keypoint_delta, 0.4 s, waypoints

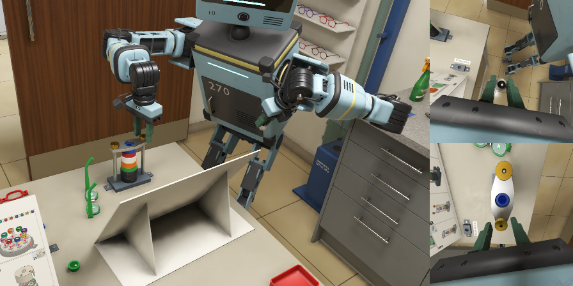R -141 720 1122, 1 100 2, -78 0 62, 40. L 227 645 1148, -30 85 43, 82 -1 58, 23. Base. Camera 888, 6 54 84, 99 -12 0

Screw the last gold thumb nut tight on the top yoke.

R500500500477501519522501480 L500500500492500495507500505
